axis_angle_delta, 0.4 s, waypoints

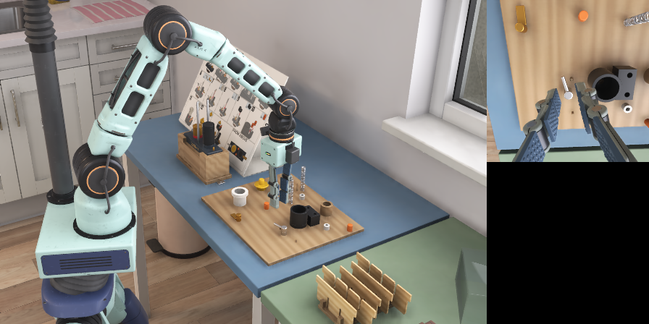R 482 109 103, 1 1 -100, 81 59 1, 24. Base. Camera 188 -1323 1001, 12 87 -48, 99 -13 1

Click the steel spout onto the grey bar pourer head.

position: 1.1 -2.4 -3.8; rotation: -0.13 -0.02 0.99 3.0
